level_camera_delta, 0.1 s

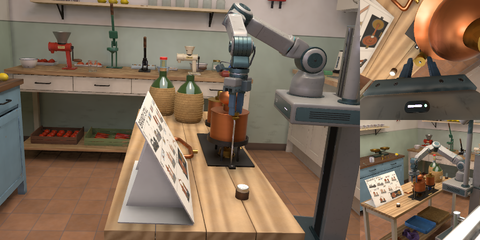R 210 263 1183, 0 100 0, 67 0 75, 36. Base. Camera 1231, 1 25 97, 100 -5 0

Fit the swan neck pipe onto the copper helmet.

R500470500 B500500500
